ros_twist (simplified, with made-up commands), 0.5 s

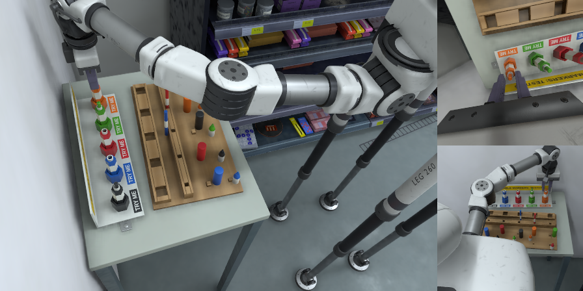R 839 -280 111, 0 0 -100, -5 100 1, 22. Base. Camera 787 392 776, -25 -52 -82, -95 28 11

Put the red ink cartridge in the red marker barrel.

twist: {linear: {x: -0.033, y: 0.011, z: 0.061}, angular: {x: 0.00, y: 0.00, z: 0.00}}
gripper: {position: 0.022}
cmd_vel: {linear: {x: 0.000, y: 0.000}, angular: {z: 0.000}}
